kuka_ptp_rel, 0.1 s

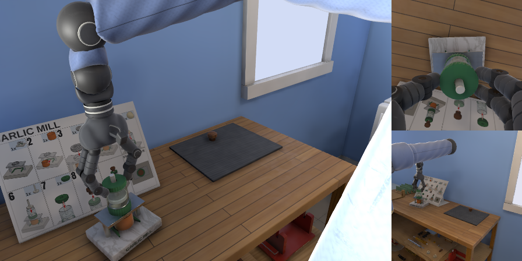R joints 101 -8 -101 92 -77 11 81, 615 304 178, -1 0 -100, -33 94 1, 50, tips 0 -35 176, 15 37 178, -15 38 178. Torso joints 757. Base. Camera 22 327 583, 82 -34 -45, -41 -91 -5

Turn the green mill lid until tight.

PTP_REL {A1 -0.79, A2 -0.16, A3 0.92, A4 -0.33, A5 -1.51, A6 -0.81, A7 9.96}
GRIP(34.8)
